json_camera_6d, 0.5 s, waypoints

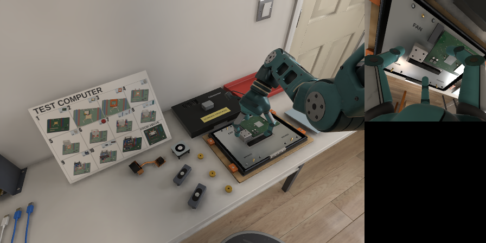R 255 22 657, 13 73 67, 89 -39 24, 98, tips 0 -57 152, 50 29 153, -50 29 153. Base. Camera 559, -13 -73 -67
{"arm": {"position": [0.255, 0.022, 0.657], "rotation": [-0.435, -0.568, 0.698, 0.890, -0.387, 0.240], "gripper": 0.098, "thumb": [0.000, -0.057, 0.152], "index": [0.050, 0.029, 0.153], "middle": [-0.050, 0.029, 0.153]}, "base": [0.000, 0.000, 0.000]}

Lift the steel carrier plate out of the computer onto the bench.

{"arm": {"position": [0.258, 0.038, 0.672], "rotation": [-0.435, -0.569, 0.698, 0.890, -0.387, 0.239], "gripper": 0.082, "thumb": [0.000, -0.048, 0.152], "index": [0.043, 0.025, 0.153], "middle": [-0.042, 0.025, 0.153]}, "base": [0.000, 0.000, -0.001]}
